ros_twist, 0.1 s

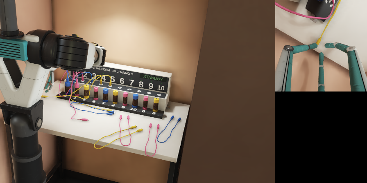R 569 244 67, 1 25 -97, -100 -4 -2, 26, tips 0 -20 199, 17 10 199, -17 10 199. Base. Camera -886 -646 864, 88 19 -43, 25 -97 8

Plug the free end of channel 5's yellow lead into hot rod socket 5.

twist: {linear: {x: 0.005, y: 0.003, z: -0.067}, angular: {x: -0.04, y: 0.00, z: 0.00}}
gripper: {position: 0.026}
thumb: {thumb_x: 0.000, thumb_y: 0.000, thumb_z: 0.000}
index: {index_x: 0.000, index_y: 0.000, index_z: 0.000}
middle: {middle_x: 0.000, middle_y: 0.000, middle_z: 0.000}
cmd_vel: {linear: {x: 0.000, y: 0.000}, angular: {z: 0.00}}
